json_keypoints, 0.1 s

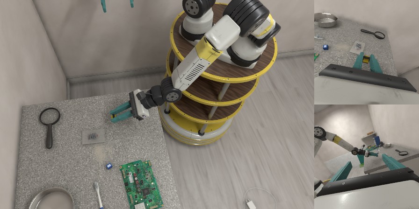R 358 -418 241, 72 69 -7, 68 -72 -13, 110. L 732 -161 65, 61 -59 -52, -70 -72 0, 24. Camera 1054 195 953, -45 -24 -86, -55 83 6
{"right": {"points": [272.2, -501.0, 249.3, 313.6, -371.0, 249.2, 402.6, -464.3, 232.5]}, "left": {"points": [659.0, -89.6, 128.1, 717.0, -176.7, 65.3, 747.6, -145.1, 65.2]}}

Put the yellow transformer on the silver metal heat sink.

{"right": {"points": [272.3, -501.0, 249.2, 313.6, -370.9, 249.1, 402.6, -464.2, 232.6]}, "left": {"points": [705.0, -103.6, 129.7, 765.4, -188.5, 67.2, 791.7, -161.3, 67.2]}}
